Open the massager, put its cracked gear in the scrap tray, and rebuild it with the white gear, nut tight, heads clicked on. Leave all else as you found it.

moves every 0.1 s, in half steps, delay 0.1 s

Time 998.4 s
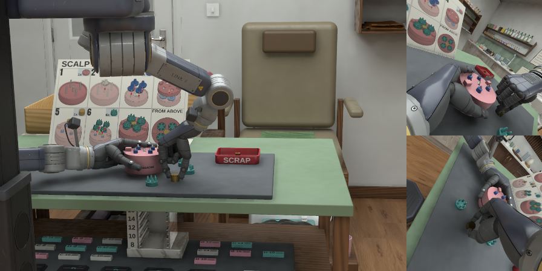C512 R481606656500600500407500536008t515529624i515562626m506544574r490540566l478539559e444519634 L461601676594525479473520406096t516510623i524393624m504398625r487400622l473404607e356588603

Rm500500497r500500497l501501497
Rm500500497r500500497
Rm500500497l501500498 Lt497487502i495512503m500512500
Rt502513496m500500497r500500497l500500498
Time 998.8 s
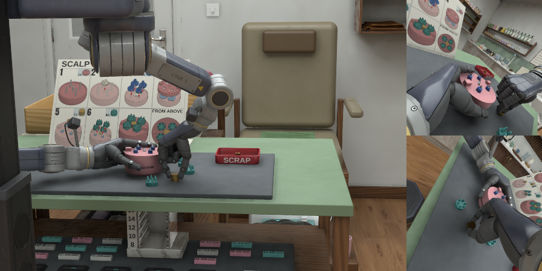C512 R481606656500600500407500536007t515531624i515561625m506544571r490540562l479540556e444519634 L461601676594525479473520406096t516510623i524393624m504397625r487400622l473404607e356588603

hold
Rm500500497r500500497l500500498
hold
Rm500500497r500501497l500501498 Lt497486502i494510503m501511501r502504500
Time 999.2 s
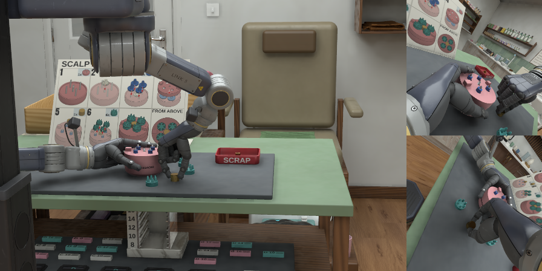C512 R481606656500600500407500536006t515531624i515562625m507544568r490540559l479540554e444519634 L461600676594525479474520406096t515510623i524394624m504398625r487400622l473404607e356588603

hold
R502500499m500500497l500501498
Lr503505501
Rm500501498r499501499l500501499
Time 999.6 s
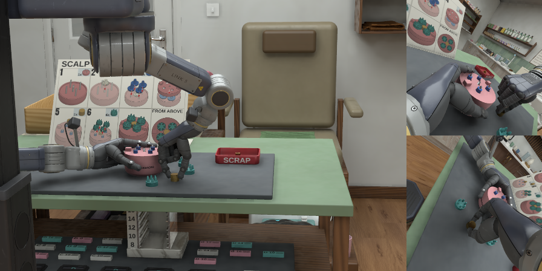C512 R481606657500600500407500536006t515532624i515562625m507544564r490541557l478541552e444519634 L461600676594525479473520406096t515510623i524394624m504398625r487400622l473404607e356588603

hold
R499498498
R499492498
R500480500500498500500
R497456503500486500500e498476499
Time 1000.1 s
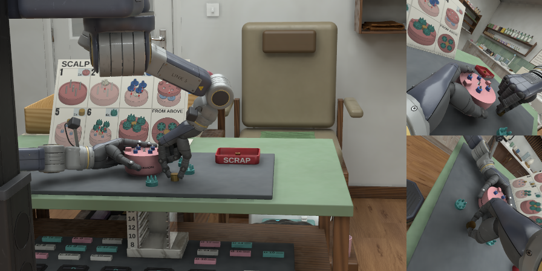C512 R481605656500600500407500536007t515532624i515562625m507545562r490542556l478542551e444519634 L461601676594525479473520406096t515510623i524394624m504398625r488400622l473404606e356588603

R490434509500472500500e493462496
R477426521500466500500
R465430531500464500500
R454442543500464500500
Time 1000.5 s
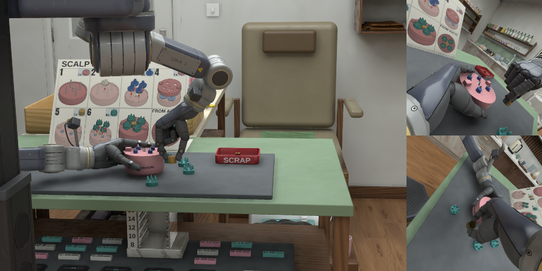C512 R479593659500600500402500520007t515532624i515562625m507545562r490542556l478542551e442512633 L461601676594525479474520406096t515510623i524394624m504398626r488400622l473404606e356588603

R445458552498466501500
R440478558498466501500e495496497 Lt498488502i493510503
R441498555500466500500
R458514540501466502500
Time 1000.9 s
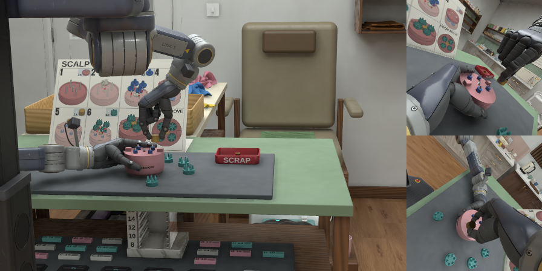C512 R467584670501600499400501493007t515532624i515562625m507545562r490542556l478542551e438509631 L461601676594525479473520406096t515510623i524394624m504398626r488400622l472403606e356588603

R473524523501468502500
R488518510501482502500
hold
R501500498502500499500
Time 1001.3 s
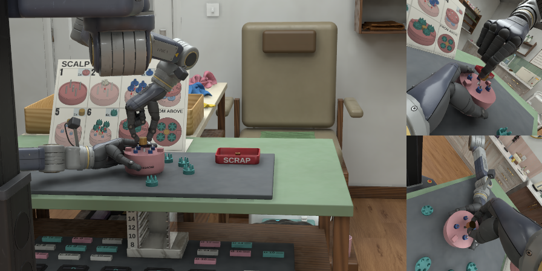C512 R460587677500600499404500471007t515532624i515562625m507545562r490542556l478542551e440514633 L461600676594525479473520406096t515510623i523394624m504398626r488400622l472403606e356588603

hold
hold
R505506496503500503500
R507510496504500505500
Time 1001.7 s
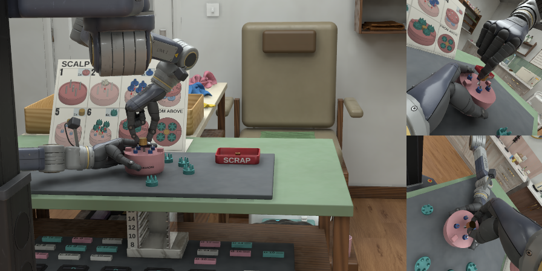C512 R460587677501600500404500471007t515532624i515562625m507545562r490542556l478542551e440514632 L461600676594525479473520406096t515510623i523394624m504398626r488400622l472403606e356588603

R505510496
R501508498
R499508498
R499506498
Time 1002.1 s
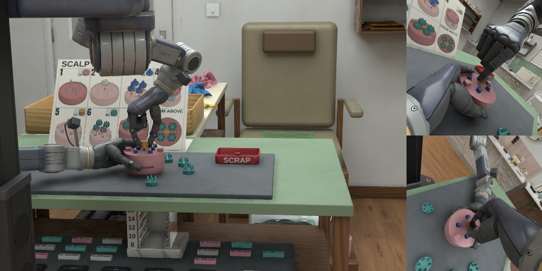C512 R461589676498600501404499471007t515532624i515562625m507545562r490542556l478542551e441515633 L461600676594525479473520406096t515510623i523394624m504398626r488400622l472403606e356588603

R501506498
R501506498500506500500
R502502499500544500500e488486495
R500500500500582500500e471466488
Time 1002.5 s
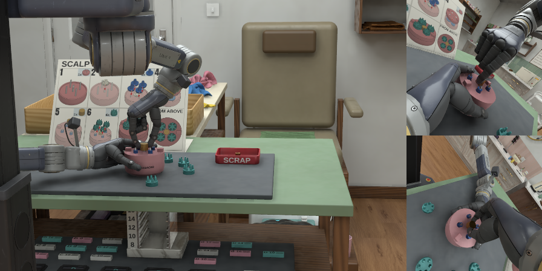C512 R461591676498600501404499473007t515532624i515562625m507545562r490542556l478542551e441516633 L461600676594525479473520406096t515510623i523394624m504398626r488400622l472403606e356588603

R500500500500600500500
R500500500499602498500e448464474
R500500500499602498500
R500500500500602500500e438466460
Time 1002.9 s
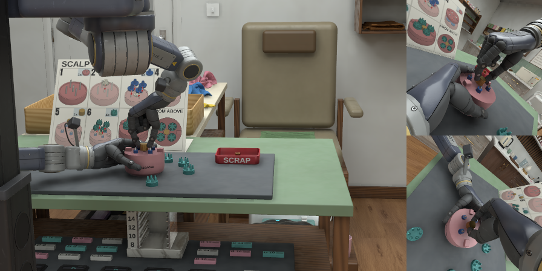C512 R461591676500600501409499541007t515532624i515562625m507545562r490542556l478542551e432508629 L461600676594525479473520406096t515510623i523394624m504398626r488400622l472403606e356588603

R500500500500602500500
R499500498499600498500
R499500498499598498500e420504436 Lt499488502i493509503m501512501r502506501
R500500500499594498500e424524435
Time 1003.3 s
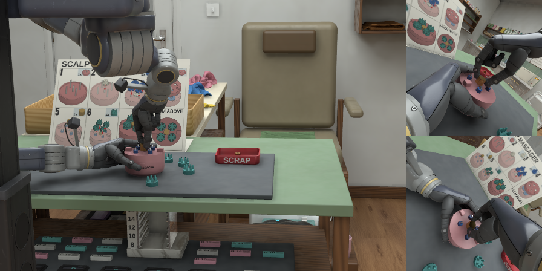C512 R461591676500600500464500593007t515531624i515562625m507545562r490542556l478542551e417502618 L461600676594525479473520406096t515510623i523394624m504398626r488400622l472403606e356588603

R500500500499580498500e434532438
R500500500499566498500e457520454
R500500500499558498500e468518464
R500500500499556498500
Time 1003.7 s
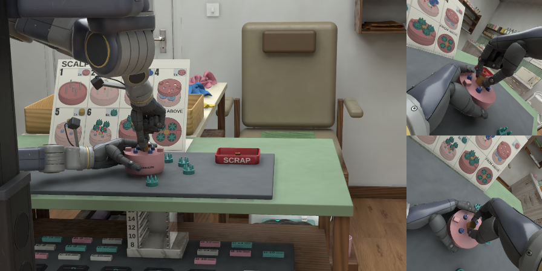C512 R461591676501600499525501597007t515532624i515562625m507545562r490542556l478542551e404507606 L461600676594525479473520406096t515510623i523393624m505398626r488400622l472403606e356588603

R500500500500554500500
R500500500500552500500e479550477
R500500500500552500500e475590472
R500500500500558500500e487614477
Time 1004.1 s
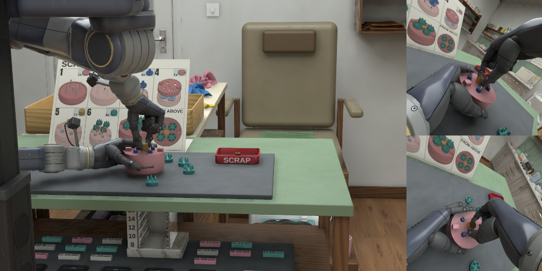C512 R461591676501600498561501579007t514532624i515562625m507545562r490542556l478542551e399512600 L461600676594525479473520406096t515510623i523393624m505398626r488400622l472403606e356587603

R500500500500572500500e503612489
R500500500500584500500
R501502498498594501500
R501502498498600501500
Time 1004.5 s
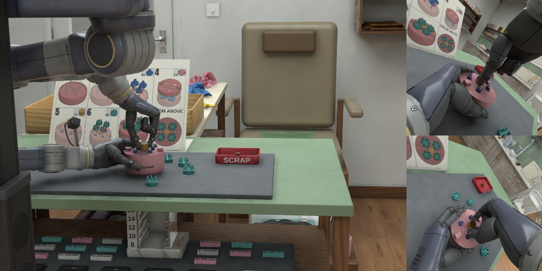C512 R461591676501600498593500538007t514532624i515562625m507545562r490542556l478542551e399533598 L461600676594525479473520406096t515510623i523393624m505398626r488400622l472403606e356588604

R502500499498604501500e559494578
R501500498499600502500t503510498i502490498r500501500e567476586
R501500498501566502500t501504499i500496499e549476560
Rt500499500i500501500r500499500
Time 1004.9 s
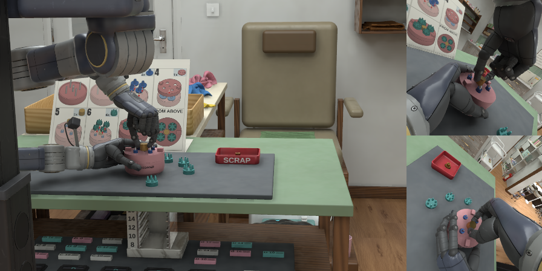C512 R461591676500600498593499464007t514532624i515562625m507545562r490542556l478542551e410533613 L461600676594525478473520406096t515510623i523393624m505398626r488400622l472403606e356588603

R499500498499504502500t500498500i500502500r500499500
Rt500497500i500503500
hold
hold
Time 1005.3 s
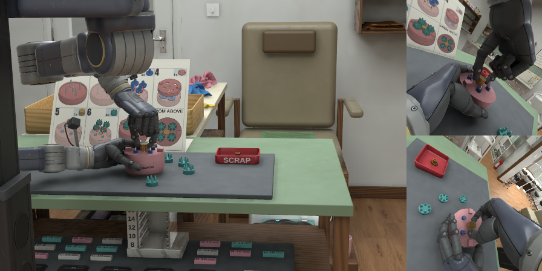C512 R461591676499600497589499454010t514530624i516565625m507545562r490542556l478542551e412532615 L461600676594525479473520406096t515510623i523393624m505398626r488400622l472403606e356588603

Rm500499503r500499502l500499502
Rt501499500i500501500m500498507r500499503l500499503
Rt501498500m500499508r500499507l501498506
Ri500501500m500500507l500499504
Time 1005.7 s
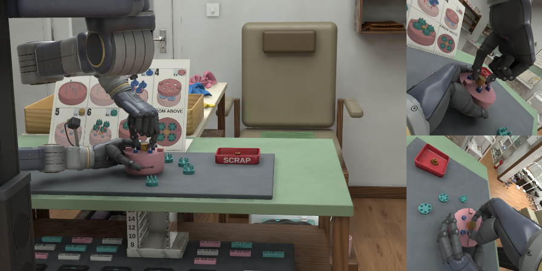C512 R461591676499600497589500454012t514528624i515566625m507543567r490541558l478541553e412532615 L461600676594525479473520406096t515510623i523393624m505398626r488400622l472403606e356588603

Rm499500505r500500505l500500503
Rm499500502r500501503l500500502
R501498498m500500502r500500502
R501494498502488499500r500500502
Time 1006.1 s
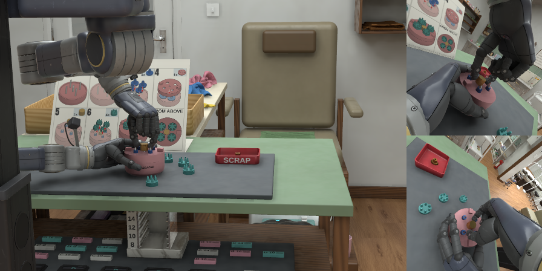C512 R461591676499600497589500454014t514526624i515567625m506543573r490541564l478540557e412532615 L461600676594525479473520406096t515510623i523393624m505398626r488400622l472403606e356588603

R501492498504472499500l501500501
R501494496502440501500e457506452
R501496498502410501500e445502433 Lt497489502i494509503m501513501
R499498498502396499500l500499501
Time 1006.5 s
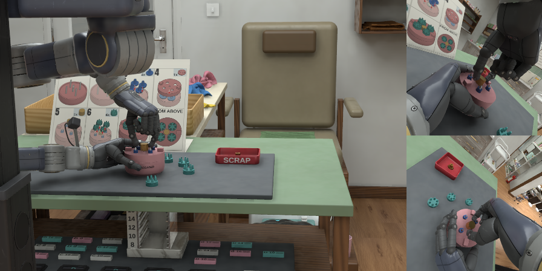C512 R461590676498600498599501486014t515526624i515567625m507543574r490540566l479540559e407532609 L461600676594525479473520406096t516510623i523393624m505398626r488400622l472403606e356588603

R501498498502394499500e458472444
R501498498502410499500e475446472
R501500498502428499500 Li494508502m500511501r501505501
R502500499500434500500
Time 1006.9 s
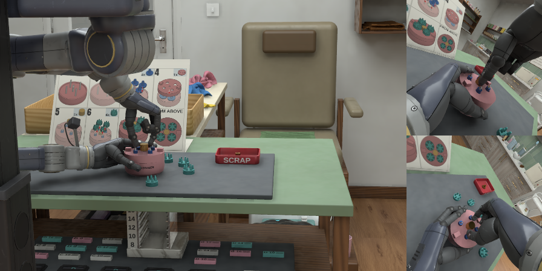C512 R461590676499600498584502555014t515526624i515567625m507543574r490540566l478539559e397526597 L461600676594525479473520406096t514511623i523394624m505398626r488400622l472403606e356588603

R504498499500438500500e513430521
R503500497502442499500e524422531
R503500495502444499500 Lt500487502i495507502
R503498497500446500500
